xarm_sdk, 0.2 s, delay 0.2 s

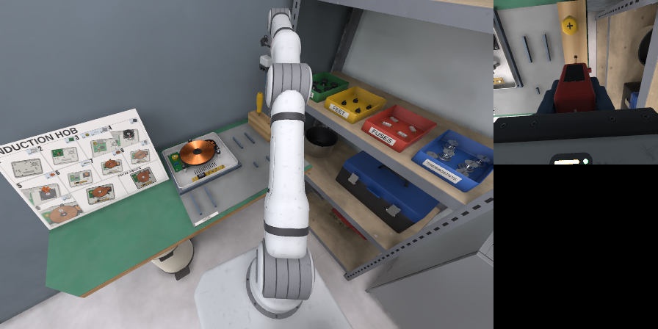R 667 -307 267, -1 0 -100, 13 -99 0, 42. Base. Camera -5 117 648, 60 -27 -75, -41 -91 0
arm.set_servo_cartesian([667.2, -306.9, 267.4, -179.8, 0.3, 7.7])
arm.set_gripper_position(324)
base.move(0.0, 0.0, 0.0)

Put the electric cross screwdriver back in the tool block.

arm.set_servo_cartesian([666.3, -306.2, 256.9, -179.8, 0.3, 7.7])
arm.set_gripper_position(158)
base.move(0.1, 0.0, 0.0)
